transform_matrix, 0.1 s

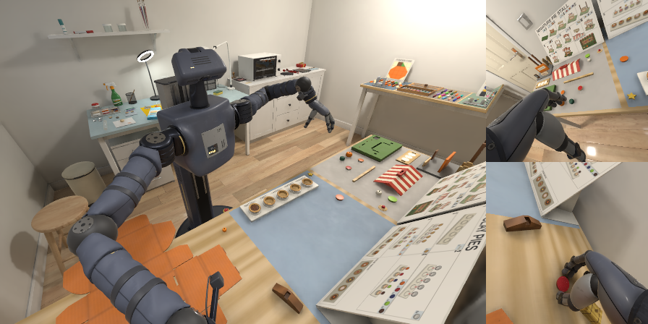R 640 -415 19, 0 0 -100, 87 49 0, 34, tips 15 22 125, 24 71 126, 6 72 125, -10 40 66, -21 39 60. L 380 450 170, 0 0 -100, -98 -21 0, 96, tips 15 12 123, 21 -106 124, 4 -106 125, -13 -107 122, -28 -104 102. Base. Camera 701 -494 621, -54 62 -57, 76 64 -3
right matrix: -0.487 0.874 0.002 0.640 0.874 0.487 0.001 -0.415 0.000 0.003 -1.000 0.019; gripper: 0.034; thumb: 0.015 0.022 0.125; index: 0.024 0.071 0.126; middle: 0.006 0.072 0.125; ring: -0.010 0.040 0.066; little: -0.021 0.039 0.060
left matrix: 0.205 -0.979 0.000 0.380 -0.979 -0.205 -0.001 0.450 0.001 0.000 -1.000 0.170; gripper: 0.096; thumb: 0.015 0.012 0.123; index: 0.021 -0.106 0.124; middle: 0.004 -0.106 0.125; ring: -0.013 -0.107 0.122; little: -0.028 -0.104 0.102
base: 0.000 0.000 0.000

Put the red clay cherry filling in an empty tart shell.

right matrix: -0.487 0.874 0.004 0.640 0.874 0.487 0.002 -0.415 0.000 0.004 -1.000 0.013; gripper: 0.025; thumb: 0.015 0.027 0.125; index: 0.024 0.065 0.126; middle: 0.006 0.067 0.125
